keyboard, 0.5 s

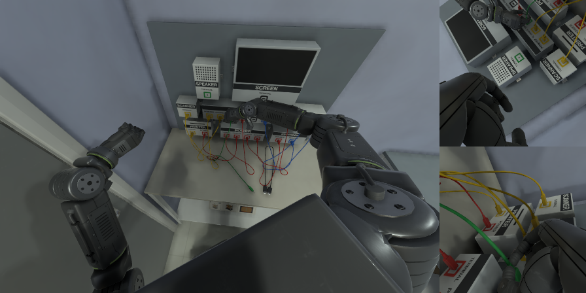R 58 544 590, 6 88 48, -99 1 11, 0, tips 16 30 90, 16 45 92, 5 38 53, -8 34 48, -18 35 43. L -294 337 326, -46 17 87, -88 0 -47, 14, tips 14 -21 90, 14 -58 91, 5 -37 62, -8 -34 55, -18 -33 50. Base. Head -25 52. Camera 1603, 0 79 62, 100 0 0

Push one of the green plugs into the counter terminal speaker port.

R> w1 ring -1 2 -2 little 0 1 -1
